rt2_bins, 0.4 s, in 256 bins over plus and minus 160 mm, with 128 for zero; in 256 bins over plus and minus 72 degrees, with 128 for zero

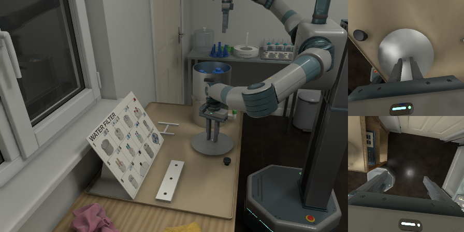R 525 -469 405, 0 0 -100, 0 -100 0, 128. L 490 326 38, 0 0 -100, 94 -35 0, 26. Base. Camera 363 1464 790, 24 -84 -48, -97 -25 -3

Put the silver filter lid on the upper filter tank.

0 128 128 128 128 128 128 0 128 128 131 128 128 128 254 128 128 128
